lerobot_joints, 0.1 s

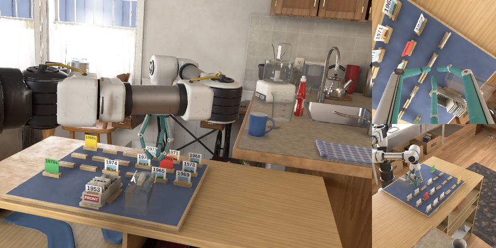R joints 93 108 -88 96 -90 93 33, 292 -626 106, 0 1 -100, -70 71 1, 21, tips 0 -17 199, 15 9 200, -14 9 199. Torso joints 373. Base. Camera -772 -22 561, 80 -54 -27, -54 -84 8
{"j1.pos": 93.3, "j2.pos": 108.5, "j3.pos": -88.3, "j4.pos": 95.6, "j5.pos": -89.8, "j6.pos": 93.4, "j7.pos": 32.8, "grip.pos": 12, "thumb_x.pos": 0.0, "thumb_y.pos": -17.3, "thumb_z.pos": 199.5, "index_x.pos": 15.0, "index_y.pos": 8.6, "index_z.pos": 199.8, "middle_x.pos": -14.1, "middle_y.pos": 8.7, "middle_z.pos": 199.3, "t1.pos": 373.0, "forward.pos": 0.0, "left.pos": 0.0, "turn_left.pos": 0.0}

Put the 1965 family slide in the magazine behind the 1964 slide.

{"j1.pos": 91.9, "j2.pos": 108.2, "j3.pos": -90.8, "j4.pos": 93.9, "j5.pos": -90.5, "j6.pos": 89.2, "j7.pos": 31.3, "grip.pos": 12, "thumb_x.pos": 0.0, "thumb_y.pos": -17.5, "thumb_z.pos": 199.4, "index_x.pos": 15.3, "index_y.pos": 8.6, "index_z.pos": 199.7, "middle_x.pos": -14.1, "middle_y.pos": 8.7, "middle_z.pos": 199.4, "t1.pos": 372.9, "forward.pos": 0.0, "left.pos": 0.1, "turn_left.pos": 0.0}
